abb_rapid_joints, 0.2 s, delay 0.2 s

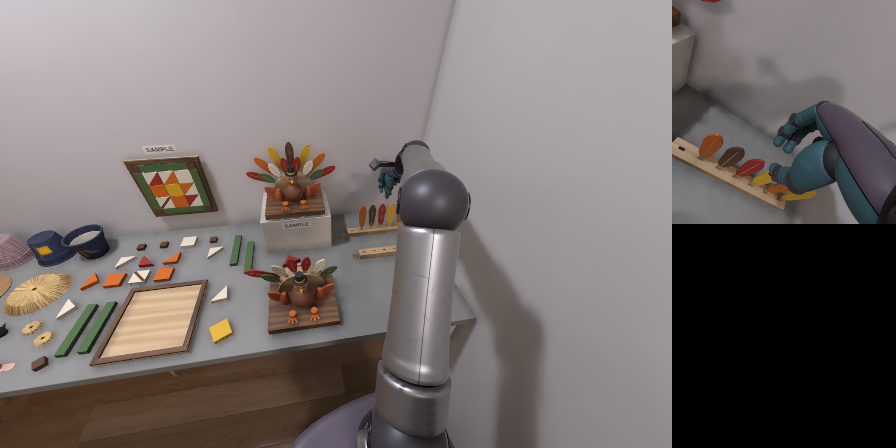R joints 29 40 -3 62 24 40 -34, 678 -298 192, 7 -1 -100, 98 -18 7, 19, tips 15 30 125, 24 64 125, 6 64 125, -10 40 66, -21 39 59. Torso joints 545. Base. Head -20 40. Camera 23 124 681, 72 -26 -64, -34 -94 0
MoveAbsJ [28.9,40.2,-3.3,62.5,24.3,40.5,-33.7], vmax, fine, tool0;
g_MoveTo 19.2;
Set_thumb [14.9,29.9,124.5];
Set_index [24.0,64.1,125.0];
Set_middle [5.8,64.1,125.4];
Set_ring [-9.9,40.1,65.9];
Set_little [-21.4,38.7,59.5];
Set_torso [545.0];
Set_base [0.0,0.0,0.0];
Set_head [-19.6,39.9];

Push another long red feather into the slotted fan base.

MoveAbsJ [30.0,41.9,-1.5,65.5,25.4,36.1,-36.6], vmax, fine, tool0;
g_MoveTo 19.1;
Set_thumb [15.4,30.0,124.0];
Set_index [24.0,64.2,125.0];
Set_ring [-9.9,40.2,66.1];
Set_little [-21.2,38.7,59.5];
Set_head [-19.4,40.0];
